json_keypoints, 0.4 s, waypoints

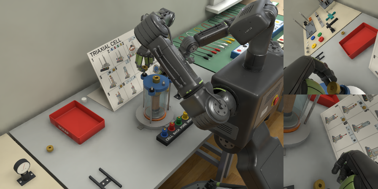R 463 -121 56, -3 0 -100, 64 77 -2, 19, tips 17 24 107, 17 70 107, 6 44 74, -10 40 66, -21 39 59. L 446 75 247, -1 2 -100, 0 -100 -2, 21, tips 15 -28 124, 24 -64 125, 6 -64 125, -10 -43 56, -22 -42 51. Base. Camera -288 909 965, 53 -59 -62, -74 -67 1
{"right": {"points": [466.4, -120.6, 176.2, 450.8, -135.5, 56.6, 475.6, -106.0, 56.0], "thumb": [16.7, 23.5, 106.5], "index": [17.1, 70.5, 107.1], "middle": [6.2, 43.7, 74.4], "ring": [-10.0, 40.2, 66.0], "little": [-21.2, 39.2, 59.2]}, "left": {"points": [447.7, 72.7, 366.6, 446.1, 54.8, 246.2, 446.3, 95.9, 247.1], "thumb": [15.1, -28.3, 124.1], "index": [23.6, -64.5, 125.3], "middle": [6.0, -64.3, 125.3], "ring": [-10.4, -42.5, 56.1], "little": [-22.0, -41.8, 50.9]}, "base": [0.0, 0.0, 0.000]}

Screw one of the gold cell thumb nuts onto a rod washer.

{"right": {"points": [466.1, -119.9, 177.1, 450.6, -134.9, 57.5, 475.2, -105.6, 56.8], "thumb": [15.9, 22.6, 105.9], "index": [16.8, 70.6, 107.0], "middle": [6.2, 43.8, 73.9], "ring": [-10.1, 40.4, 65.4], "little": [-20.9, 39.3, 59.3]}, "left": {"points": [446.8, 74.6, 367.1, 445.2, 64.2, 246.8, 445.4, 90.1, 247.4], "thumb": [15.4, -37.5, 122.0], "index": [22.9, -60.1, 124.0], "middle": [5.5, -58.4, 123.2], "ring": [-10.6, -42.7, 55.8], "little": [-21.3, -40.9, 51.6]}, "base": [-0.6, -0.1, 0.000]}
